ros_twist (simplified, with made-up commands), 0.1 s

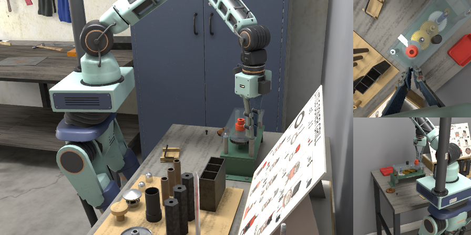R 536 -162 157, 0 0 -100, 66 75 0, 8. Base. Camera 490 -1288 672, -15 91 -38, 99 14 -5

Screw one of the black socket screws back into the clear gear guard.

twist: {linear: {x: 0.000, y: 0.000, z: 0.000}, angular: {x: 0.00, y: 0.00, z: 0.00}}
gripper: {position: 0.019}
cmd_vel: {linear: {x: 0.000, y: 0.000}, angular: {z: 0.00}}
